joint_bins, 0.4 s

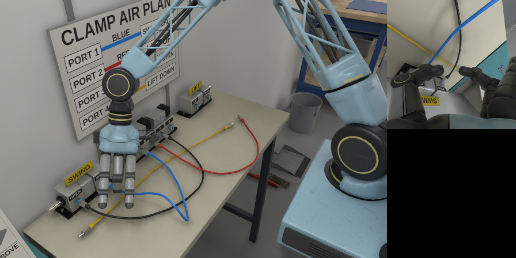R joints 18 40 50 111 -11 39 -100, 595 306 92, -13 36 -92, -65 67 36, 31, tips 0 -28 157, 30 125 157, 0 26 160, -30 125 157. Torso joints 474. Camera 90 716 726, 44 -68 -58, -84 -54 0

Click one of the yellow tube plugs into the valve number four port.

88 132 124 108 79 155 95 52 128 128 128 128 128 128 128 128 128 128 128 128 127
